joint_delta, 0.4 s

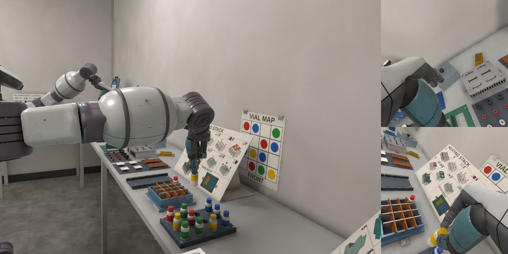R joints -3 107 42 78 134 -62 -46, 752 -589 184, 8 10 -99, 77 63 12, 3, tips 21 40 153, 24 73 154, 9 55 80. L joints 125 62 -53 110 75 -97 41, 715 339 287, 0 0 -100, -100 0 0, 119, tips 22 14 152, 30 -130 154, 6 -130 154. Torso joints 284. Base. Camera 268 -1270 458, 55 82 -16, 84 -55 5

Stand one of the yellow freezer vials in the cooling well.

R531521469619467584609497t501510497i501490497m500501498 L500500500500500500500500 B500500500
